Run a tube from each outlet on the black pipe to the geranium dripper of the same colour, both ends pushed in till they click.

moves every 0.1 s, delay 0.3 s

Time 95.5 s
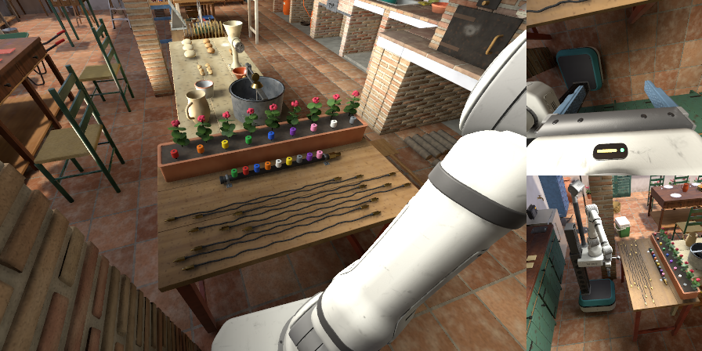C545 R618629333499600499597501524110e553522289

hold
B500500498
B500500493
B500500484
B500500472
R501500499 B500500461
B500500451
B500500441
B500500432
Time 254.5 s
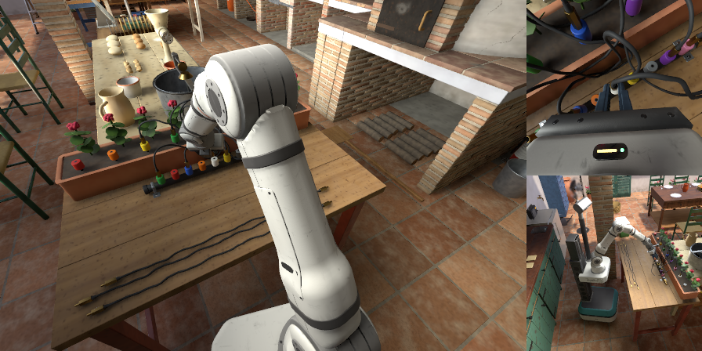C545 R454640416499582557600500502013e496536321

hold
hold
hold
hold
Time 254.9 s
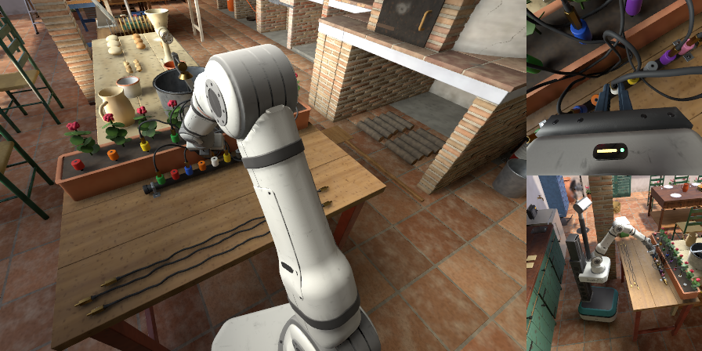C545 R454640416499582557600500502013e496536321

hold
hold
hold
hold
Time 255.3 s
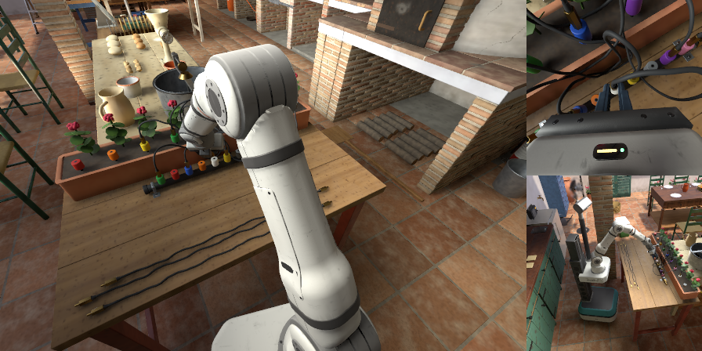C545 R454640416499582557600500502013e496536321

hold
hold
hold
hold
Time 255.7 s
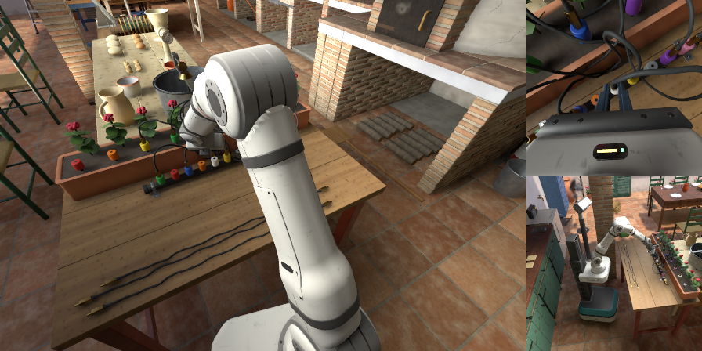C545 R454640416499582557600500502013e496536321

hold
hold
hold
hold
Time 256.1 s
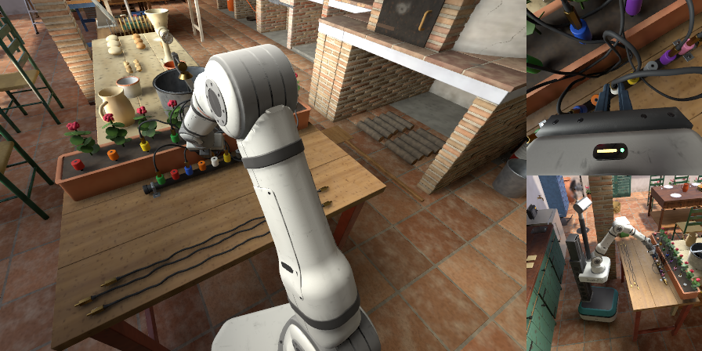C545 R454640416499582557600500502013e496536321

R500504497501500499500
R500507495
R500507498501500499500
R501505502
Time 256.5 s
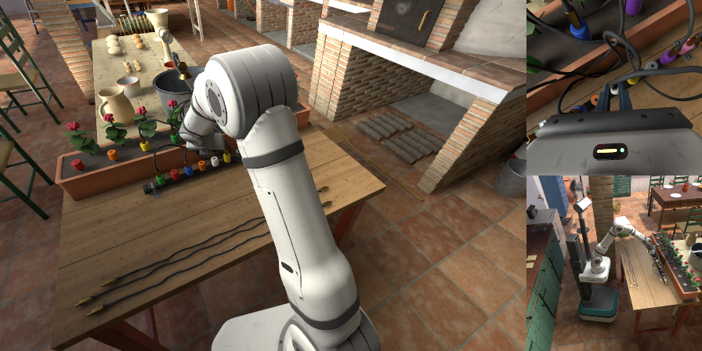C545 R454640416499582557600500502013e496536321

R501504503
R500502503
R500502502
R500503501
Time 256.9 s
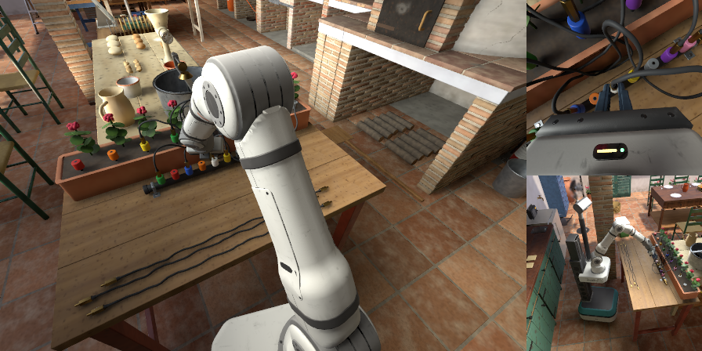C545 R454643416500581558600499502013e494537322

R500505500
R500507500
R500510501499500500500
R500512501498501500500
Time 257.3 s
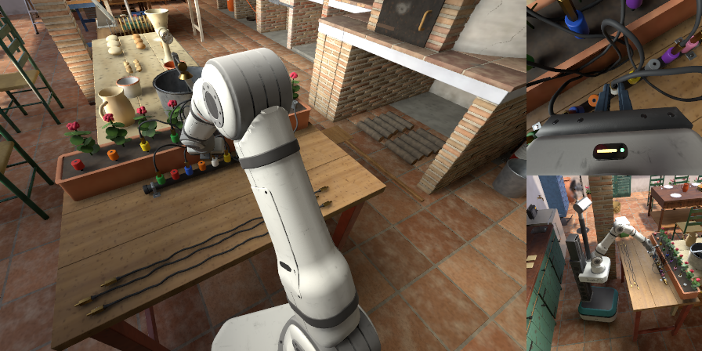C545 R454644417500581558600499502013e494538323

R500513501498507500500
R500515501498514500500
R500516501498522500500
R500513501498527500500
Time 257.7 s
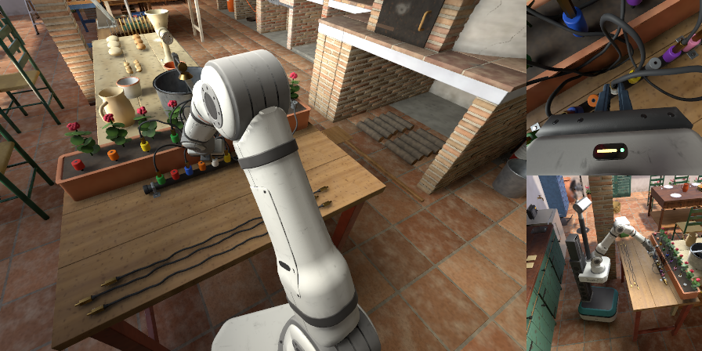C545 R453645417500581559600499501013e493539324

R500514501497522500500
R500514501497512501500
R501515501498495501500
R501517501498482500500
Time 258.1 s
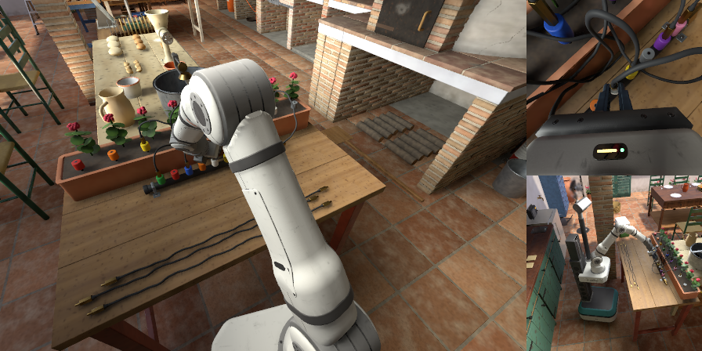C545 R453646417517581556596499473013e488543326

R501518501497475500500
R501518501497475500500
R501517501497481499500
R501516501497489499500
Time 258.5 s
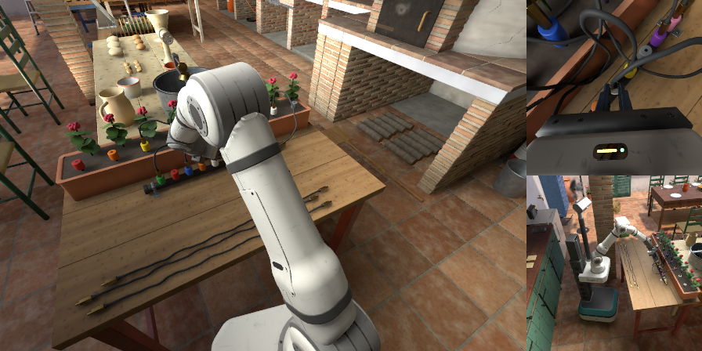C545 R453647418515581557597500474013e488543326

R500510500
R500505500498498499500
R500500500499499499500
R500497499500500500500
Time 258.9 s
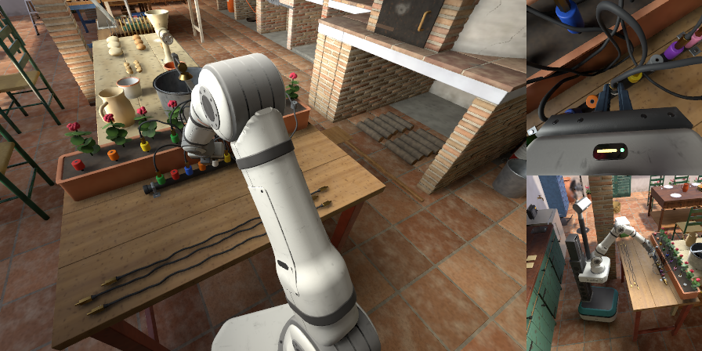C545 R453647418500581559600500500013e492540326

hold
hold
hold
hold
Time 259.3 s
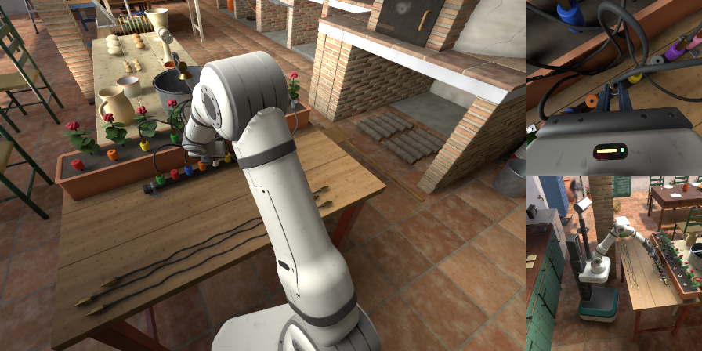C545 R454647416500581558600499502013e493539324

hold
R500497499500500500514
hold
hold
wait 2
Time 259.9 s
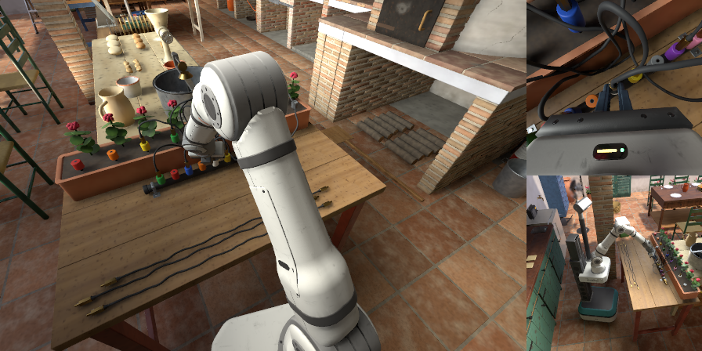C545 R454647416500581558600499501013e493539324

hold
R501495497
R501487491
R500476481
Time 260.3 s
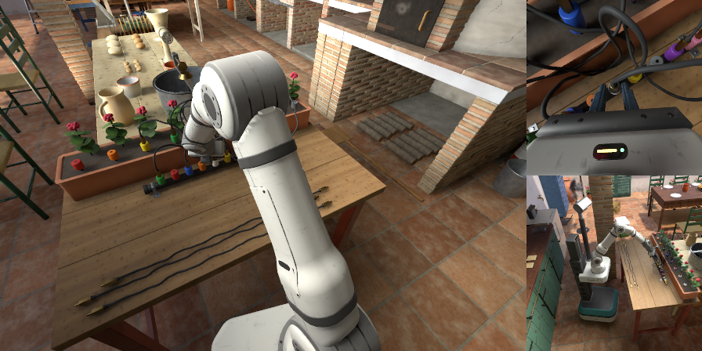C545 R454647416500581558600499501027e493539324

R499466470498501501500
R495465460493504504515
R489472452487508508500
R482482448482510511500
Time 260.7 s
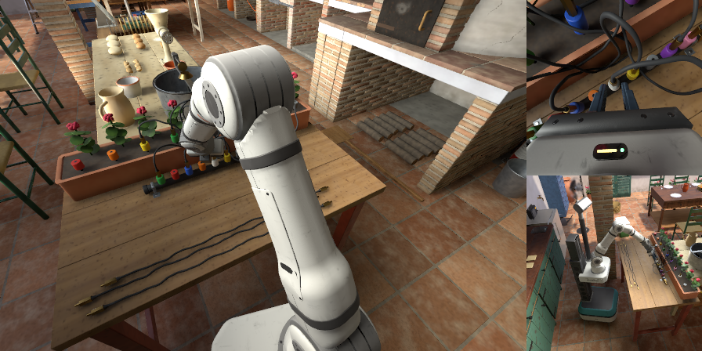C545 R454641413500581558600499501027e495535319

R476489448479511512500
R473493448479512512500
R472496449479512512500
R471498449479512512500
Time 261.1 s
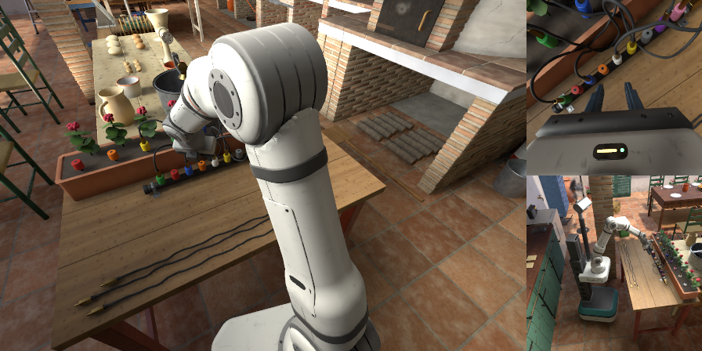C545 R450630394496589545599509491042e501527306

R471499450478512512500
R470500450478512513500
R471500450479512513500
R471499450479512512500
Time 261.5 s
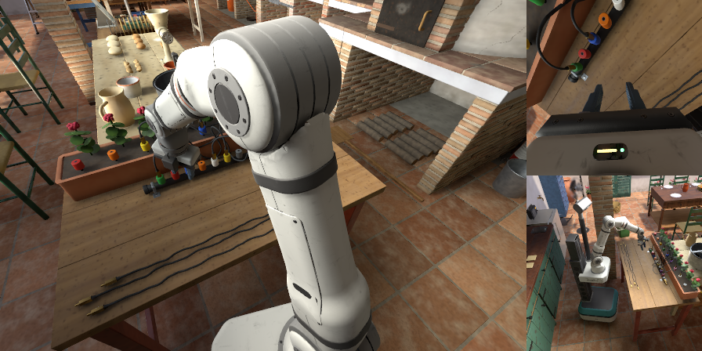C545 R439627372486597519593519470042e501525301

R470499450479512512500
R471501451479512513500
R471502451479512513500
R471504452479512513500
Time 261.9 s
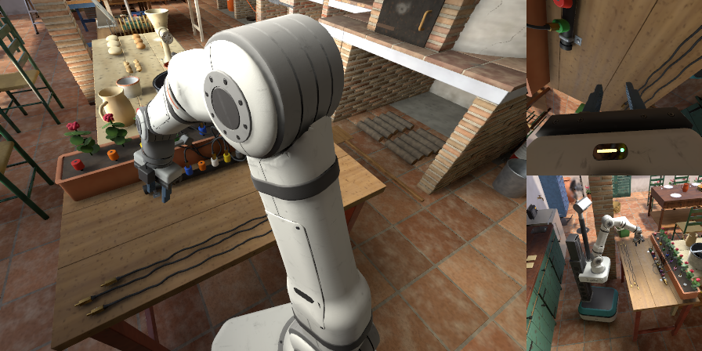C545 R427627351470595493582522448042e501524299

R471507452479512512500
R472513453479512512500
R474520455479512513500
R479530465481511511500
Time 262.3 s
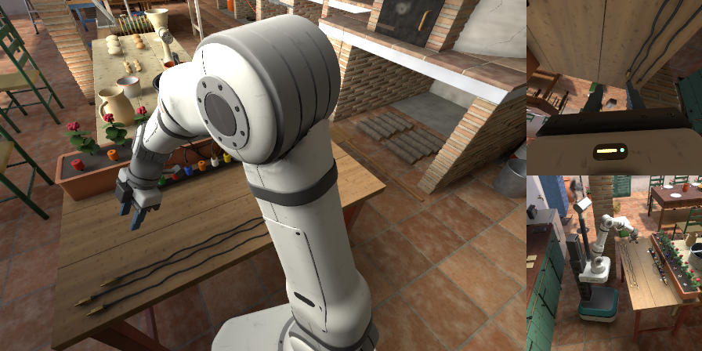C545 R415628330451583474568517429042e500524297

R487541479486509509500
R494542491491505506500
R498533497
R500519499
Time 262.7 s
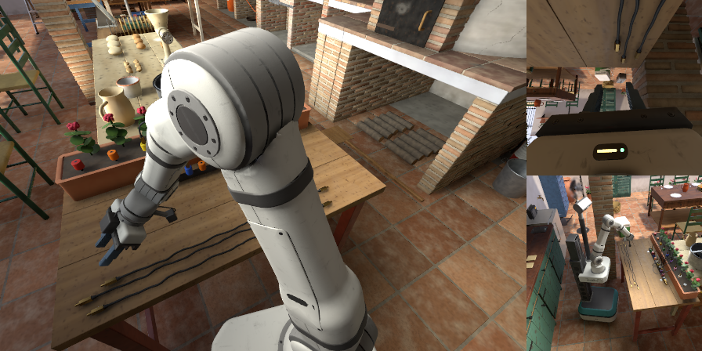C545 R404636312433564462553504415042e492528299

R501508499
hold
hold
R500500500
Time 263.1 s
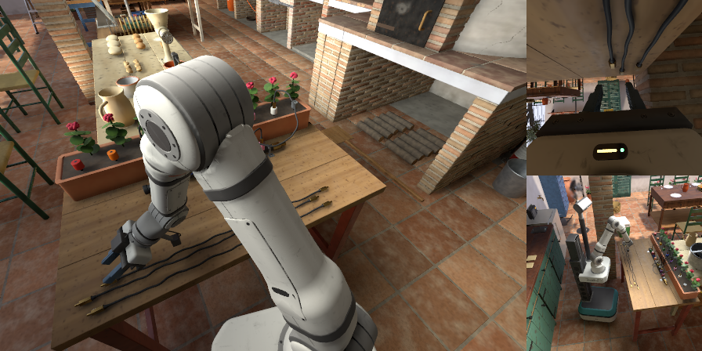C545 R403649310428557460549500413042e482535306

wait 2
R497509499499501500476
R494518498
R493524498500502500500
R495524499
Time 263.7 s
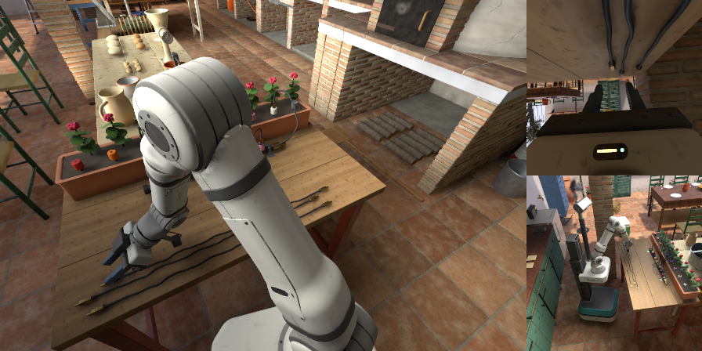C545 R403650310428557460549500413042e482535306

R497518499500501500500
R498511500500500500479
R500504500500500500500
hold
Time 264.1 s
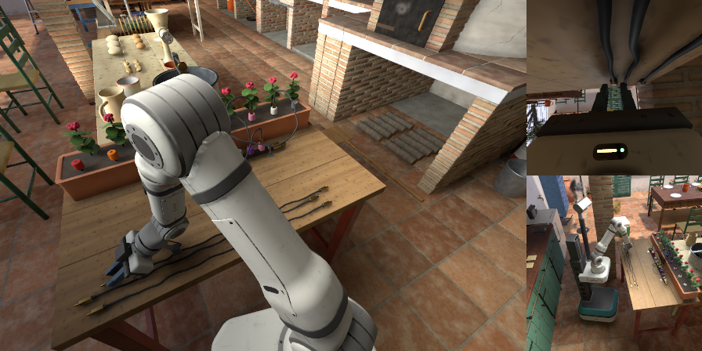C545 R400660309428557462547500412018e475541309

hold
R501501500
R501492500
R501479499501499499500
R501461499506495498500
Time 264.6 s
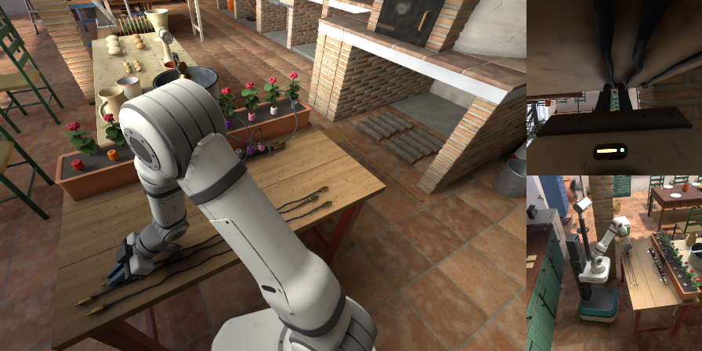C545 R400661309427557461547500412013e473543311

R500450499511491497500
R500446499516488497500
R500447500519485496500
R499448502521484495500
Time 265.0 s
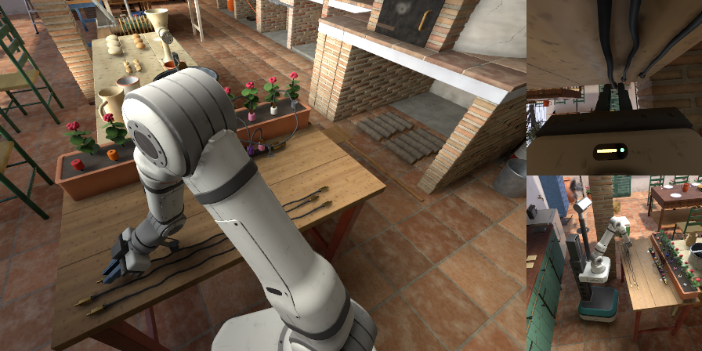C545 R400653309429559461549502413013e479537306

R499450507521484495500
R497457519521484495500
R494465532521483495500
R492474542521483495500
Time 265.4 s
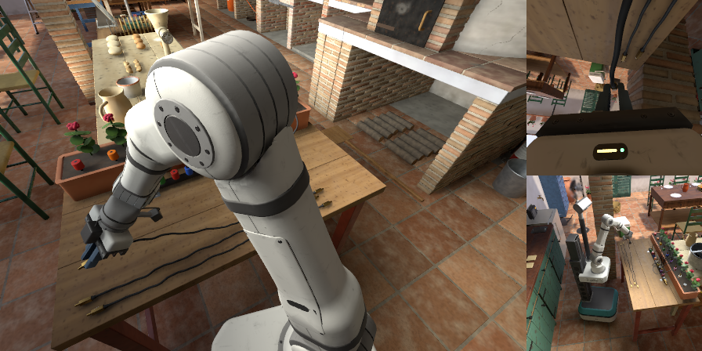C545 R400630309441573466566520428013e493526293

R492480546521484495500
R492485548521484495500
R491488549521484495500
R491491550521484495500
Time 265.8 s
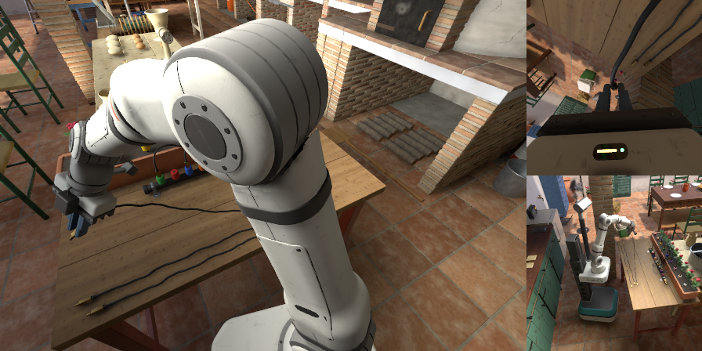C545 R398615321453585477583533454013e496524291

R491492550521484496500
R490494550521484496500
R490495551522484495500
R489497551522484495500
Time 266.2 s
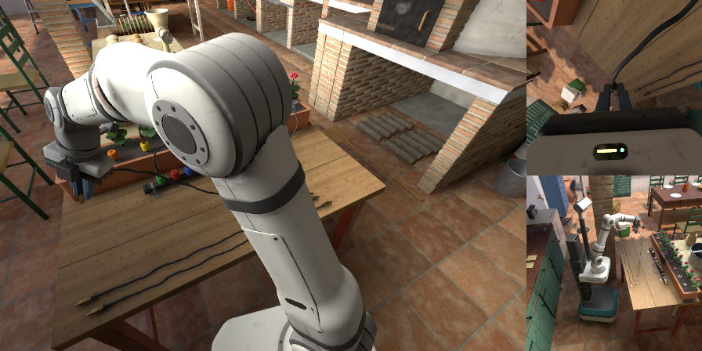C545 R394609342463593494592536486013e490528297

R488499551521484496500
R486502551521484496500
R485505550521484496500
R482510548522484496500
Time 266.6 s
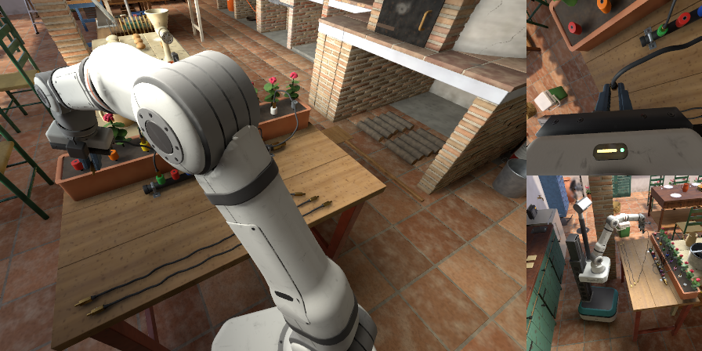C545 R390607363468594515594529519013e483533303

R481515547521485496500
R478522543517488496500
R477527538512491498500
R481525528506495499500
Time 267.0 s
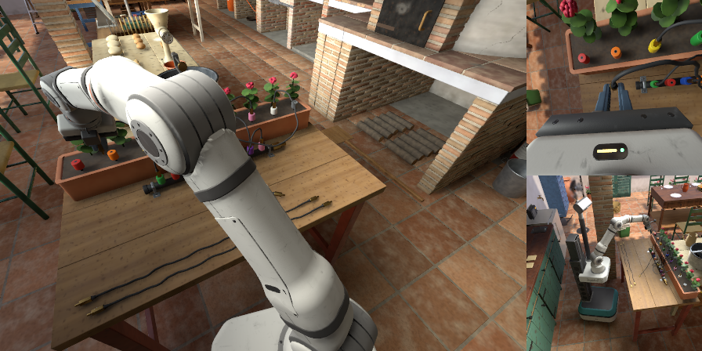C545 R383609385468588535587513547013e476541310

R487517517
R494508507
R498503502
hold
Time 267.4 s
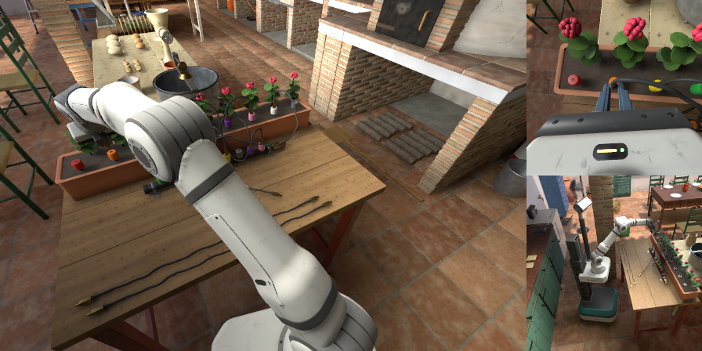C545 R374618401466582545580500560013e467553319

hold
hold
hold
hold
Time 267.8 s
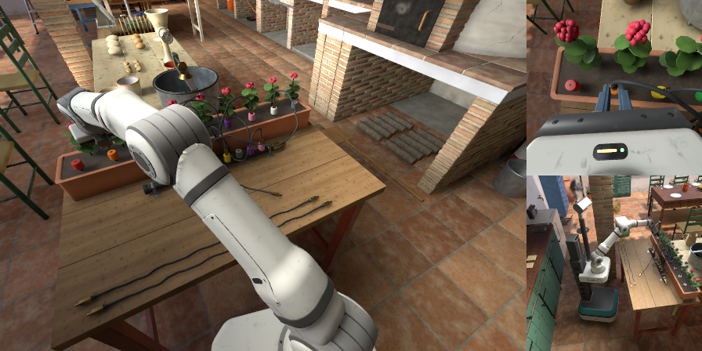C545 R373620403466582546580500560013e465557320

R501504497501500501500
R502508496502500501500
R501507498
R499505501
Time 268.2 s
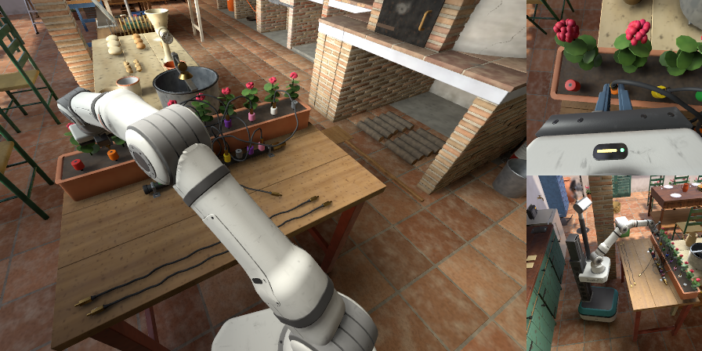C545 R373621403466582546580500560013e465556320

R498504502
R498502502
R499502502
R499504502
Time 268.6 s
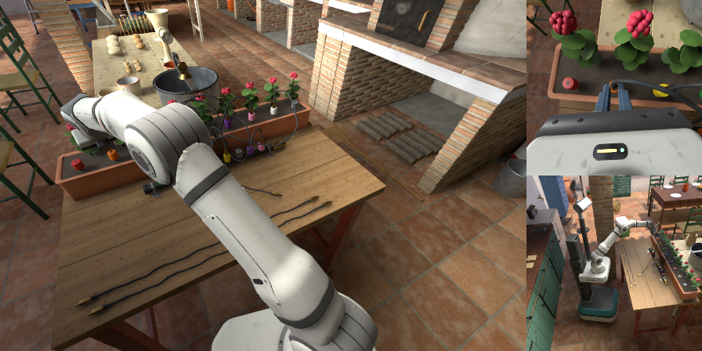C545 R373624402465581547580500560013e465556320

R500505500
R500508500
R500511501499500499500
R499514501498501499500
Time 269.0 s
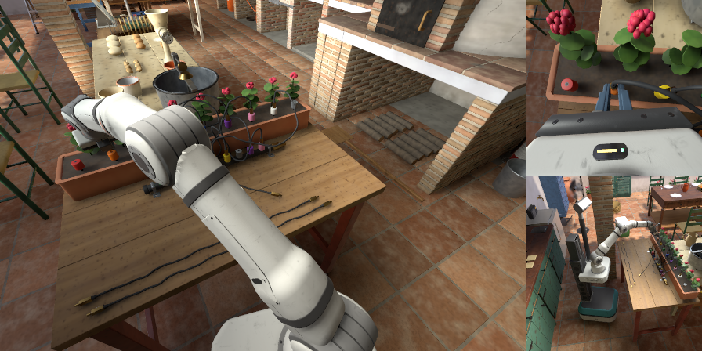C545 R372624403465581547580500560013e465557321

R499517501498507498500
R499517501498514498500
R499518501497522498500
R499519501497527499500
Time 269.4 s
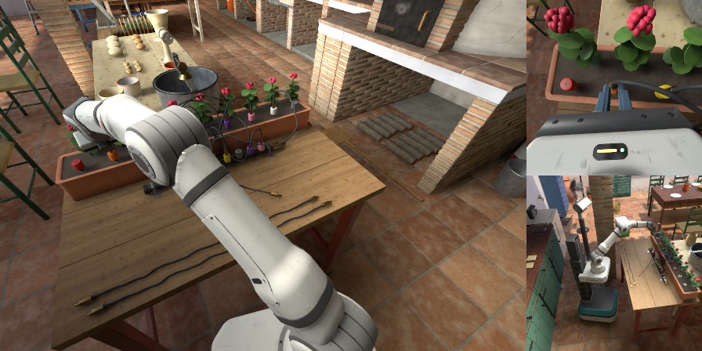C545 R372626403465581547580500560013e464557321

R499519501497522499500
R500520501497512499500
R500522501497496499500
R500523501497482498500
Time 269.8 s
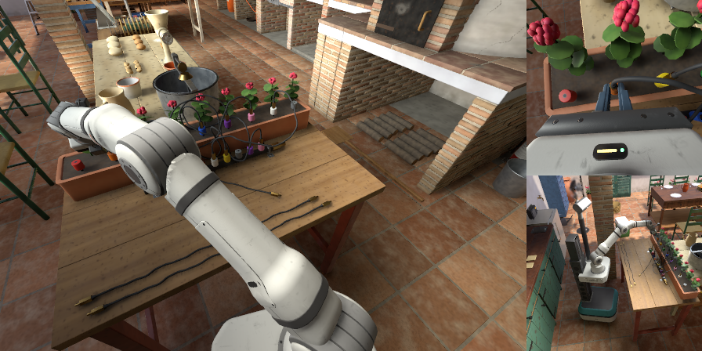C545 R372626404480581555594500534013e458563320

R500523501497475497500
R500521501497476497500
R500519501497483497500
R500516501498490498500
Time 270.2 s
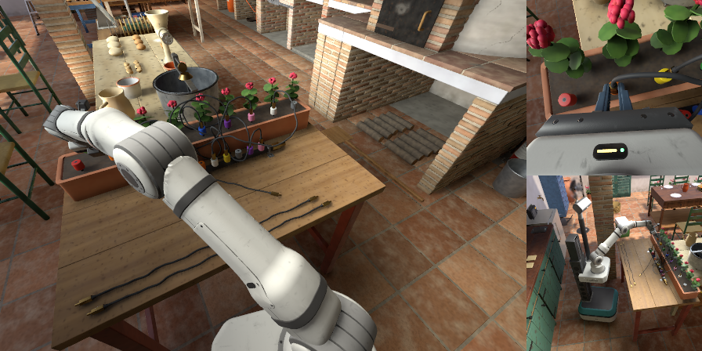C545 R371627404478580555593501537014e459562320

R500511501
R500506501499498499500
R500501500
R500498500500500500500
